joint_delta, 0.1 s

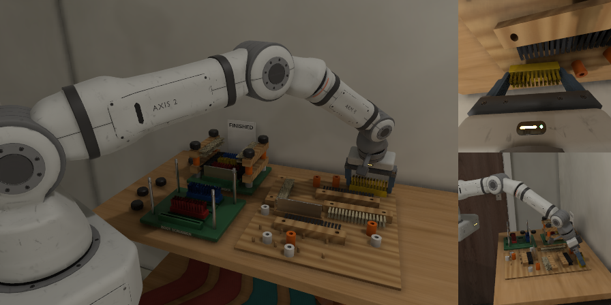R joints 16 74 47 19 40 136, 848 -184 34, 39 10 -92, -26 97 0, 99. Torso joints 535. Camera -41 -498 491, 66 65 -38, 69 -72 -2

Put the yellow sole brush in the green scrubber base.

R501489507503507488490
